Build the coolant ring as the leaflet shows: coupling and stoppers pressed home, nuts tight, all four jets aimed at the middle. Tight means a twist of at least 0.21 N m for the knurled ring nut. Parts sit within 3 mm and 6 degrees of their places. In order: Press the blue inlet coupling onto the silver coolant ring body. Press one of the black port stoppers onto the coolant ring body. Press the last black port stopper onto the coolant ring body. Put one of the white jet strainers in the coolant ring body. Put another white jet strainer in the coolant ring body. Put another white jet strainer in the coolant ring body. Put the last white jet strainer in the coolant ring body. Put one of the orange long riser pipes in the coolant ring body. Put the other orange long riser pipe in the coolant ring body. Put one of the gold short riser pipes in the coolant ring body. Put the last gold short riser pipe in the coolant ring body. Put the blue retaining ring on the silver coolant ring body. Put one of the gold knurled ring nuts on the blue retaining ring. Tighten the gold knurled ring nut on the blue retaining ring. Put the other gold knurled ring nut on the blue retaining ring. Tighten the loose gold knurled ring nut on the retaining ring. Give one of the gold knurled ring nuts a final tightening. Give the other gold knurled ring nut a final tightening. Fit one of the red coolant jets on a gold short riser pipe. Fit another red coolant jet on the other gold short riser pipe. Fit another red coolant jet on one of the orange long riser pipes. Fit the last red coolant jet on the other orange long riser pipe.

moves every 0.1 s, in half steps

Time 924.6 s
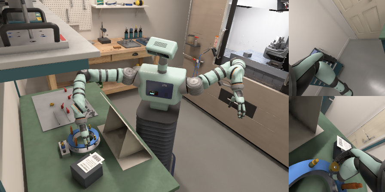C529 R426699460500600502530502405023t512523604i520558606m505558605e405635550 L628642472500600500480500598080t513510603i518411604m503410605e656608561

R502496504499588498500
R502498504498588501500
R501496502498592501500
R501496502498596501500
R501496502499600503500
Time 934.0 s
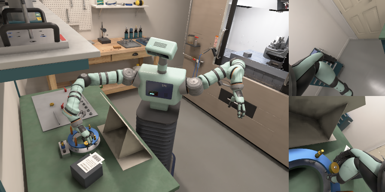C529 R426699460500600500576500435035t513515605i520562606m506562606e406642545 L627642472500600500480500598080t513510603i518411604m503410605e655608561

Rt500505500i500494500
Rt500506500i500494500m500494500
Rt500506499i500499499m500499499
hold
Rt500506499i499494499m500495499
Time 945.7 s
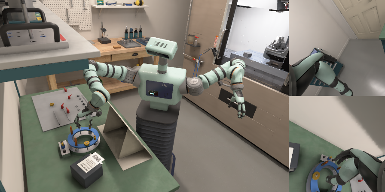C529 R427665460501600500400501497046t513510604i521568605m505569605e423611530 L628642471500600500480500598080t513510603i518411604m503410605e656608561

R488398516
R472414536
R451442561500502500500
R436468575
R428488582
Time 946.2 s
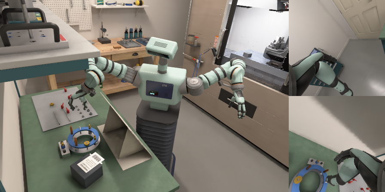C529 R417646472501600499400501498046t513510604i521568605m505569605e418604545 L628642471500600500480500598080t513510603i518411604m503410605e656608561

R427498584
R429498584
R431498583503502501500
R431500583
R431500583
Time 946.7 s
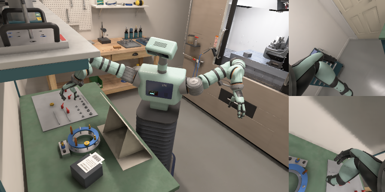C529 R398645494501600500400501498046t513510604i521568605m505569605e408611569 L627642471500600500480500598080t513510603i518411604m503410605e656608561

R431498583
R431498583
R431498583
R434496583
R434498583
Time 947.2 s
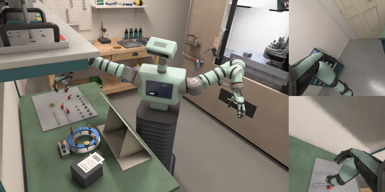C529 R378645517501600500400501498046t513510604i521568605m505569605e406621590 L627642472500600500480500598080t513510603i518411604m503410605e656608561

R431498583
R433498582501502502500e509534550
R433498582e508536541
R433496582e509534538
R433496582e508532532
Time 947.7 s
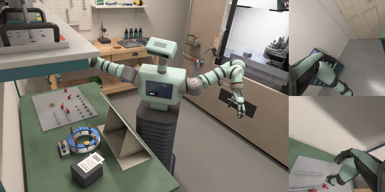C529 R359646540501600500400501499046t513510604i521568605m505569605e409630604 L627642471500600500480500598080t513510603i518411604m503410605e656608561

R433496582
R432498584
R434498583
R433496582499502503500e504518507
R432496580e499514498
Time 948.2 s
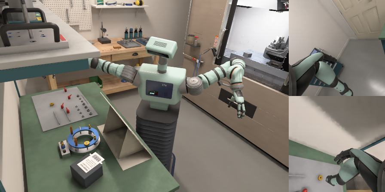C529 R340646562501600500400501499046t513510604i521568605m505569605e411636609 L627642472500600500480500598080t513510603i518411604m503410605e656608561

R438514574e496510497
R448540564e501514506
R464568547501502502500e508526514
R481588524e510534519
R493598508e514540522
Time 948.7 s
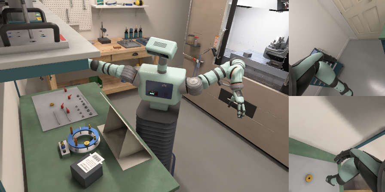C529 R327661577501600500400501500046t513510604i521568605m505569605e412641611 L627642472500600500480500598080t513510603i518411604m503410605e656608561

R500600500e514532522
R502598499e514510522
R503594501e510484519
R503586501e502478508
R503574501e497476499
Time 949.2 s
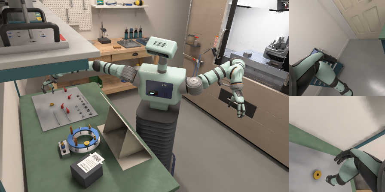C529 R327688577500600501400500500046t513510604i521568605m505569605e414643615 L627642472500600500480500598080t513510603i518411604m503410605e656608561

R503564501e497478495
R502552499e495486491
R502542499e493486488
R503532501e493484488
R503518501e496494493
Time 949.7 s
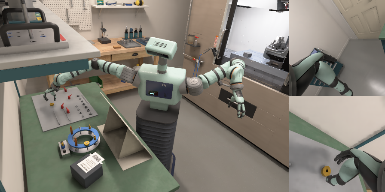C529 R327703577500600500400500501046t513510604i521568605m505569605e413638612 L627642472500600500480500598080t513510603i518411604m503410605e656608561

R502504499e498500496
R501498502e500502500
hold
hold
hold
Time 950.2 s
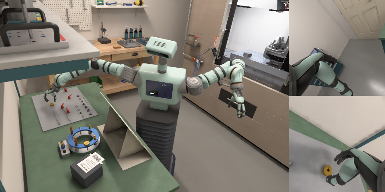C529 R327705577500600500400500500046t513510604i521568605m505569605e412638612 L627642472500600500480500598080t513510603i518411604m503410605e656608561

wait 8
R502496499
hold
R503496501
hold
R503496501
R503498501t500503500i499497500m500497500
R503508501t500504500i499498500m500499500
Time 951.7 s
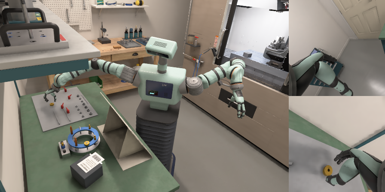C529 R327705577500600500400500500045t513510604i520568605m505568605e412638612 L627642472500600500480500598080t513510603i518411604m503410605e656608561

R504516498t500510499i499495500m500496499e498508496
R500516500499500503500t500501500i500500501m500499500e507546510
R501520502t500508499i500496500m500495499e514580513 Le500502500
R504522500500502500500t500497501i501500500m500499501e509562504
R504516500e504528498
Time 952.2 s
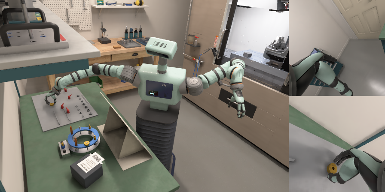C529 R328711577500600500400500501033t513518604i520564605m505564605e414650613 L627642472500600500480500598080t513510603i518411604m503410605e656608561

R502506499500500500500t500496501i500501500
R502498499
hold
hold
Rt500504500i500498500m500497500
Rt500506500i500495500m500494500
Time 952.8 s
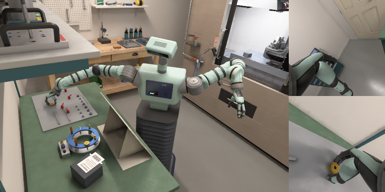C529 R328712577500600500400500501037t513515605i520564605m505564606e414651613 L627642472500600500480500598080t513510603i518411604m503410605e656608561

hold
Rt500505500i500495500m500494500
Rt500505500i500495500m500497500
Rt500505500m500500499
Rt500500499m500500499
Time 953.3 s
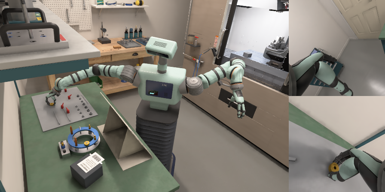C529 R328712577500600500400500501025t513521605i520558605m505559606e414651613 L627642472500600500480500598080t513510603i518411604m503410605e656608561

Rt500508498i500497499m500494498
Rt501515495i499494498m500490497
Rt501512497i499495499m500492498
Rt501514497i499495499
Rt501515496i499494499m500492498
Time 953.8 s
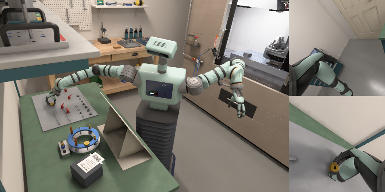C529 R328712577500600500400500501023t513522604i520557605m505558605e414651613 L627642472500600500480500598080t513510603i518411604m503410605e656608561

R501492502
R501486502i499493498
R503470501t501515496m500491497e498476505
R503450501500498500500t501516496e499458507 Le499502498
R504432500500490500500t501516495e500448509
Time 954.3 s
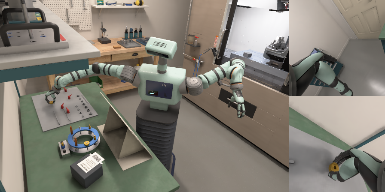C529 R328706577500600500400500500023t513522604i520557605m506558606e414646614 L627642472500600500480500598080t513510603i518411604m503410605e656608561

R509418495500482500500t502518494i499492498m499490496e505448513
R527422474500474500500t502520494i499491498m499489496e511448517
R547434452500470500500e517446518
R563460436500468500500e513450511
R572480427499466498500i498491497e511462508
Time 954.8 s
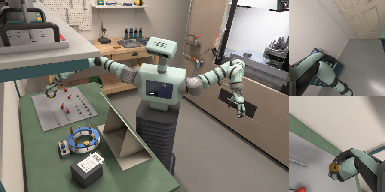C529 R337689567499600500403499476022t513523604i520557605m505557605e417632618 L627642472500600500480500598080t513510603i518411604m503410605e656608561

R574492426501466497500e507484505
R574498426499466498500e504498503
R575498423499466498500e500502500
R576496425499466498500e495502496
R574496426499468498500e493500490
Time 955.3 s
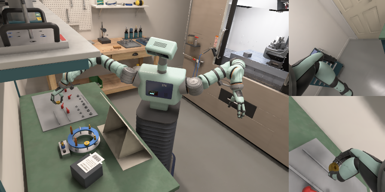C529 R357688546500600501415500447022t513522604i520557605m505557605e418629619 L627642472500600500480500598080t513510603i518411604m503410605e656608561

R574496426499468498500e490500485
R574498426499466498500e487498480
R573496424497466499500e483494473
R573496424497466499500e481496469
R574496426499466498500e478498464
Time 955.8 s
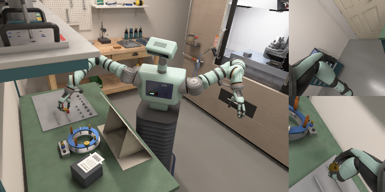C529 R377689525500600500436500423022t513522604i520557605m505557605e414628612 L627642472500600500480500598080t513510603i518411604m503410605e656608561

R574496426500468500500
R574496426500468500500
R571496430499468498500
R565496435497470499500
R558496444497474499500t500519494
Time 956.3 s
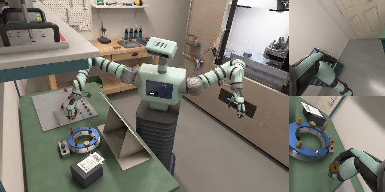C529 R396689505500600500462500407022t513522604i520557605m505557605e408625598 L627642471500600500480500598080t513510603i518411604m503410605e656608561

R550496450499478498500
R543500458500486500500
R537504467500492500500
R526510477
R514514488
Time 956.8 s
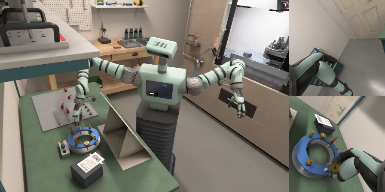C529 R407690494500600501474501404022t512522604i520557605m505557605e405622586 L627642471500600500480500598080t513510603i518411604m503410605e656608561

R507508496
hold
hold
hold
hold
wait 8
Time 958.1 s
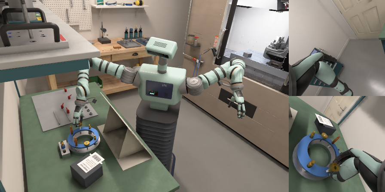C529 R408692493500600501474501404022t512522604i520557605m505557605e405622585 L627642472500600500480500598080t513510603i518411604m503410605e656608561

R501500502
R501504502498500501500
R501506502
R501506502
R501506502
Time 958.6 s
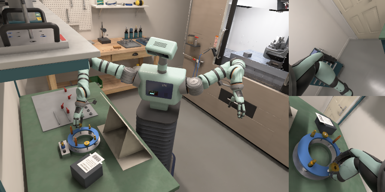C529 R408694493500600500474500404022t512522604i520557605m505557605e405623584 L627642472500600500480500598080t513510603i518411604m503410605e656608561

R501506502
R501508502
R501508502t502519494
R499508503
R499508503
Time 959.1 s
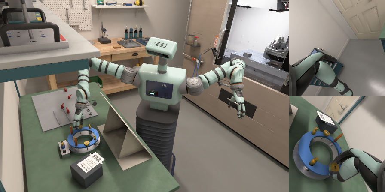C529 R408697493500600500474500404022t513522604i520557605m505557605e404623583 L627642471500600500480500598080t513510603i518411604m503410605e656608561

R501504502
hold
hold
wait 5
R501500502502540499500
R501500502500582500500
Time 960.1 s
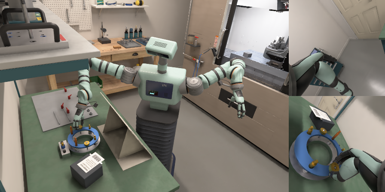C529 R408698493500600501454501411022t512523604i520557605m505557605e404623581 L627642472500600500480500598080t513510603i518411604m503410605e656608561

R500498500498600501500e500490436
R502498499498604501500
R500498500501606502500
R500498500501604502500e521480396
R500498500501586502500
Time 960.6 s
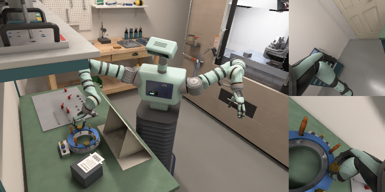C529 R408698493500600499401500487022t512522604i520557605m505557605e406619560 L628642471500600500480500598080t513510603i518411604m503410605e656608561

R501498502501562502500
R501498502501536502500
hold
hold
hold
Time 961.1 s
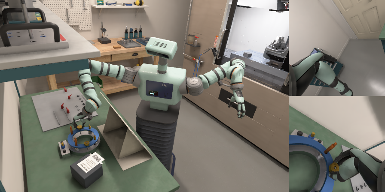C529 R408698493499600500400499509022t512522604i520557605m505557605e409617552 L627642472500600500480500598080t513510603i518411604m503410605e656608561

R501498502500498500500t503517495i499492498m500492497
R501498502500494500500t501507498i500497499m500496499
R501498502500484500500t500499500i500501500m500501500
R501498502499470498500i500501500
R501500502499442498500t500498500i500502500m500501500
